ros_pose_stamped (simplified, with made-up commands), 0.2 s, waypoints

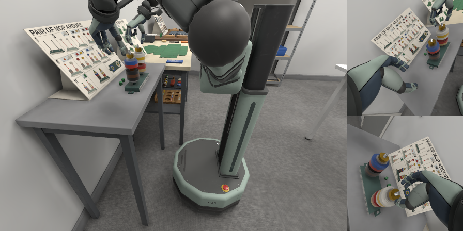R 442 -50 1005, 1 1 -100, 84 54 1, 39, tips 8 13 104, 21 65 105, 5 66 105, -8 34 50. L 406 261 1036, -15 -30 -94, -91 42 1, 44, tips 13 -11 104, 20 -68 106, 5 -68 105, -8 -34 55. Base. Camera 174 743 1150, 9 -81 -57, -99 -11 0
right_pose: {position: {x: 0.4424, y: -0.0498, z: 1.0051}, orientation: {x: 0.482, y: 0.876, z: 0.005, w: 0.002}}
right_gripper: {position: 0.0392}
right_thumb: {thumb_x: 0.0083, thumb_y: 0.0134, thumb_z: 0.1036}
right_index: {index_x: 0.0206, index_y: 0.0649, index_z: 0.1053}
right_middle: {middle_x: 0.0054, middle_y: 0.0656, middle_z: 0.1050}
right_ring: {ring_x: -0.0082, ring_y: 0.0339, ring_z: 0.0499}
left_pose: {position: {x: 0.4063, y: 0.2608, z: 1.0361}, orientation: {x: 0.529, y: -0.831, z: 0.090, w: 0.146}}
left_gripper: {position: 0.0443}
left_thumb: {thumb_x: 0.0131, thumb_y: -0.0109, thumb_z: 0.1043}
left_index: {index_x: 0.0196, index_y: -0.0677, index_z: 0.1056}
left_middle: {middle_x: 0.0049, middle_y: -0.0680, middle_z: 0.1050}
left_ring: {ring_x: -0.0084, ring_y: -0.0342, ring_z: 0.0550}
base: {forward: 0.0000, left: 0.0000, turn_left: 0.000}

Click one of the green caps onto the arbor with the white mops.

right_pose: {position: {x: 0.4503, y: -0.0420, z: 1.0266}, orientation: {x: 0.420, y: 0.908, z: 0.004, w: 0.001}}
right_gripper: {position: 0.0453}
right_thumb: {thumb_x: 0.0119, thumb_y: 0.0100, thumb_z: 0.1045}
right_index: {index_x: 0.0203, index_y: 0.0683, index_z: 0.1053}
right_middle: {middle_x: 0.0054, middle_y: 0.0688, middle_z: 0.1049}
right_ring: {ring_x: -0.0082, ring_y: 0.0339, ring_z: 0.0549}
left_pose: {position: {x: 0.4065, y: 0.2610, z: 1.0359}, orientation: {x: 0.526, y: -0.833, z: 0.089, w: 0.146}}
left_gripper: {position: 0.0441}
left_thumb: {thumb_x: 0.0127, thumb_y: -0.0104, thumb_z: 0.1046}
left_index: {index_x: 0.0196, index_y: -0.0670, index_z: 0.1055}
left_middle: {middle_x: 0.0052, middle_y: -0.0696, middle_z: 0.1050}
left_ring: {ring_x: -0.0084, ring_y: -0.0342, ring_z: 0.0551}
base: {forward: 0.0001, left: -0.0002, turn_left: 0.000}
